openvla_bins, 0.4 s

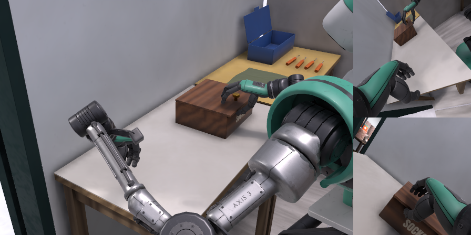R 189 -39 1307, -56 62 55, -76 -64 -6, 50, tips 15 14 124, 21 80 125, 4 80 125, -12 80 122, -27 82 109. L -126 129 956, -1 87 49, -40 45 -80, 46, tips 15 -16 124, 21 -77 125, 4 -78 125, -12 -78 121, -28 -80 109. Base. Camera 1504, 1 -88 -48

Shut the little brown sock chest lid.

129 131 130 128 128 128 129 128 127 129 128 128 128 128 128 128 128 128 128 128 128 128 128 128 128 128 128 128 122 128 128 128 128 128 128 128 128 128 128 128 128 128 128 128 128 128 128
